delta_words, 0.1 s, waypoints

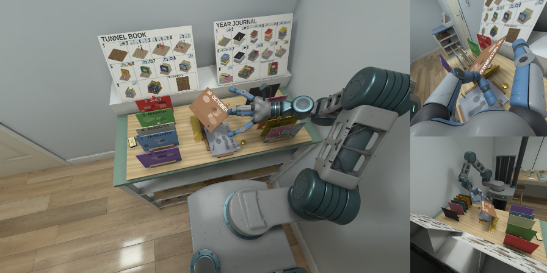R 110 542 461, -92 32 20, 38 83 40, 0, tips 0 -7 156, 99 0 155, 0 8 157, -97 0 156. Base. Head -10 58. Camera 738, 0 85 53, 100 0 0

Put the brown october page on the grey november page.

R right 23 down 28 near 43 tipnear 7 cw 8 tipleft 7t500521485i499500500m500467474r500500500 B500500500 E499498
